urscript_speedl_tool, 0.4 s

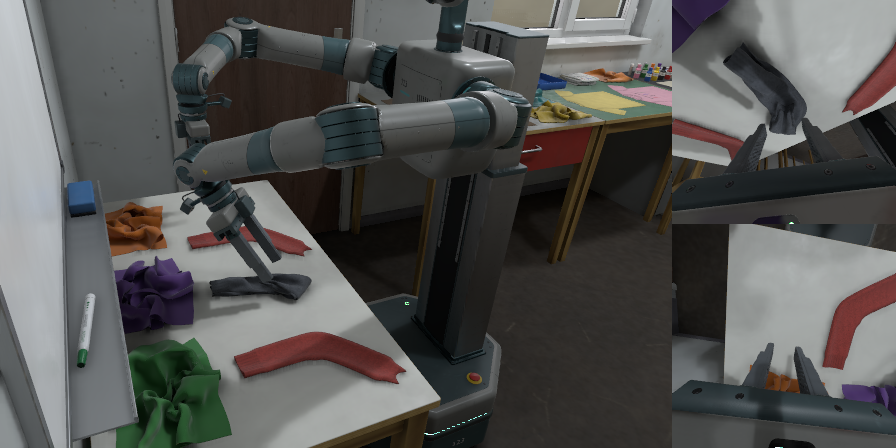R -329 585 1240, 0 100 0, 43 0 -90, 38. L -110 630 920, 55 83 -9, 14 1 99, 66. Base. Camera 1469, 2 49 87, 100 -5 0

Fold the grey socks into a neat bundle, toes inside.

speedl(in_tool([0.000, 0.000, 0.000, 0.00, 0.00, 0.00]), a=5) # right
rq_move(179) # right
speedl(in_tool([0.066, -0.024, -0.057, -0.23, 0.14, -0.37]), a=5) # left
rq_move(115) # left
set_base([0.000, 0.000, 0.000])
